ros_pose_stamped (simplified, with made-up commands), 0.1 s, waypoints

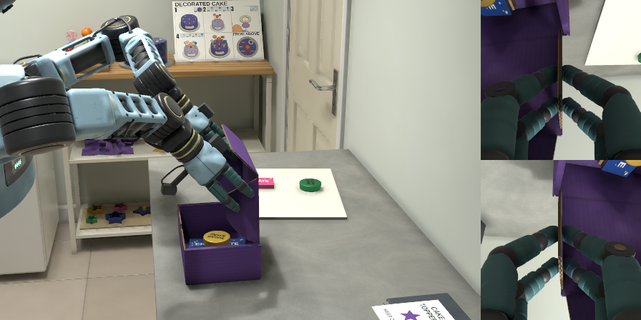R 542 -95 176, 64 18 -75, -28 96 0, 0, tips 19 -7 130, 19 6 130, -19 7 130, -19 -6 130. L 519 110 176, 66 -4 -75, 7 100 1, 0, tips 19 6 131, 19 -7 130, -19 -6 131, -19 7 131. Base. Camera 507 -1280 679, 3 94 -34, 100 -3 0
right_pose: {position: {x: 0.5415, y: -0.0952, z: 0.1757}, orientation: {x: -0.132, y: 0.926, z: 0.048, w: 0.350}}
right_gripper: {position: 0.0000}
right_thumb: {thumb_x: 0.0185, thumb_y: -0.0068, thumb_z: 0.1302}
right_index: {index_x: 0.0186, index_y: 0.0065, index_z: 0.1304}
right_middle: {middle_x: -0.0186, middle_y: 0.0070, middle_z: 0.1304}
right_ring: {ring_x: -0.0186, ring_y: -0.0064, ring_z: 0.1302}
left_pose: {position: {x: 0.5188, y: 0.1103, z: 0.1764}, orientation: {x: 0.035, y: 0.935, z: -0.009, w: 0.353}}
left_gripper: {position: 0.0000}
left_thumb: {thumb_x: 0.0190, thumb_y: 0.0058, thumb_z: 0.1307}
left_index: {index_x: 0.0186, index_y: -0.0074, index_z: 0.1304}
left_middle: {middle_x: -0.0186, middle_y: -0.0063, middle_z: 0.1311}
left_ring: {ring_x: -0.0186, ring_y: 0.0070, ring_z: 0.1306}
base: {forward: 0.0000, left: 0.0000, turn_left: 0.000}

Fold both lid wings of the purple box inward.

right_pose: {position: {x: 0.5426, y: -0.0969, z: 0.1751}, orientation: {x: -0.156, y: 0.923, z: 0.057, w: 0.348}}
right_gripper: {position: 0.0001}
right_thumb: {thumb_x: 0.0185, thumb_y: -0.0008, thumb_z: 0.1282}
right_index: {index_x: 0.0186, index_y: -0.0025, index_z: 0.1264}
right_middle: {middle_x: -0.0186, middle_y: -0.0030, middle_z: 0.1264}
right_ring: {ring_x: -0.0186, ring_y: 0.0026, ring_z: 0.1262}
left_pose: {position: {x: 0.5190, y: 0.1119, z: 0.1758}, orientation: {x: 0.059, y: 0.934, z: -0.018, w: 0.352}}
left_thumb: {thumb_x: 0.0190, thumb_y: -0.0012, thumb_z: 0.1277}
left_index: {index_x: 0.0186, index_y: 0.0026, index_z: 0.1264}
left_middle: {middle_x: -0.0186, middle_y: 0.0047, middle_z: 0.1261}
left_ring: {ring_x: -0.0186, ring_y: -0.0030, ring_z: 0.1266}
base: {forward: 0.0001, left: 0.0002, turn_left: 0.000}
